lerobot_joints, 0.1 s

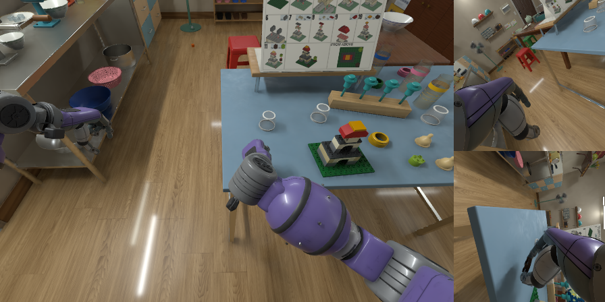R joints 51 22 -54 112 -20 -92 15, 497 -116 802, 26 -61 -75, 92 38 0, 15, tips 14 26 124, 16 68 126, 7 45 66, -10 42 58. L joints 49 59 -19 101 59 -63 5, 531 340 859, 0 0 -100, -97 26 0, 27, tips 14 -18 124, 15 -76 125, 7 -43 74, -10 -41 66. Torso joints 406. Base. Head 0 52. Camera 170 0 1279, 62 0 -79, 0 -100 0
{"right_j1.pos": 51.4, "right_j2.pos": 21.8, "right_j3.pos": -54.3, "right_j4.pos": 112.4, "right_j5.pos": -19.5, "right_j6.pos": -91.8, "right_j7.pos": 15.2, "right_grip.pos": 16, "right_thumb_x.pos": 14.5, "right_thumb_y.pos": 26.0, "right_thumb_z.pos": 124.1, "right_index_x.pos": 15.5, "right_index_y.pos": 67.7, "right_index_z.pos": 125.8, "right_middle_x.pos": 6.5, "right_middle_y.pos": 44.6, "right_middle_z.pos": 65.5, "right_ring_x.pos": -10.1, "right_ring_y.pos": 42.2, "right_ring_z.pos": 58.5, "left_j1.pos": 48.6, "left_j2.pos": 58.7, "left_j3.pos": -18.7, "left_j4.pos": 101.4, "left_j5.pos": 59.1, "left_j6.pos": -62.6, "left_j7.pos": 5.1, "left_grip.pos": 28, "left_thumb_x.pos": 14.4, "left_thumb_y.pos": -17.8, "left_thumb_z.pos": 124.3, "left_index_x.pos": 15.0, "left_index_y.pos": -75.7, "left_index_z.pos": 125.1, "left_middle_x.pos": 6.5, "left_middle_y.pos": -43.3, "left_middle_z.pos": 74.3, "left_ring_x.pos": -9.8, "left_ring_y.pos": -40.7, "left_ring_z.pos": 65.6, "t1.pos": 406.0, "forward.pos": 0.0, "left.pos": 0.0, "turn_left.pos": 0.0, "pan.pos": -0.1, "tilt.pos": 51.9}

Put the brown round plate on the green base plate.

{"right_j1.pos": 50.5, "right_j2.pos": 21.1, "right_j3.pos": -45.3, "right_j4.pos": 113.1, "right_j5.pos": -8.9, "right_j6.pos": -90.7, "right_j7.pos": 18.8, "right_grip.pos": 0, "right_thumb_x.pos": 15.6, "right_thumb_y.pos": 32.5, "right_thumb_z.pos": 123.5, "right_index_x.pos": 16.3, "right_index_y.pos": 60.7, "right_index_z.pos": 124.4, "right_middle_x.pos": 6.5, "right_middle_y.pos": 44.2, "right_middle_z.pos": 65.9, "right_ring_x.pos": -10.0, "right_ring_y.pos": 42.2, "right_ring_z.pos": 58.4, "left_j1.pos": 48.6, "left_j2.pos": 58.7, "left_j3.pos": -18.7, "left_j4.pos": 101.4, "left_j5.pos": 59.1, "left_j6.pos": -62.6, "left_j7.pos": 5.1, "left_grip.pos": 28, "left_thumb_x.pos": 14.5, "left_thumb_y.pos": -17.4, "left_thumb_z.pos": 124.3, "left_index_x.pos": 15.0, "left_index_y.pos": -75.8, "left_index_z.pos": 124.9, "left_middle_x.pos": 6.5, "left_middle_y.pos": -43.3, "left_middle_z.pos": 74.4, "left_ring_x.pos": -9.9, "left_ring_y.pos": -41.0, "left_ring_z.pos": 65.5, "t1.pos": 405.8, "forward.pos": -0.1, "left.pos": 0.2, "turn_left.pos": 0.0, "pan.pos": 0.0, "tilt.pos": 51.9}
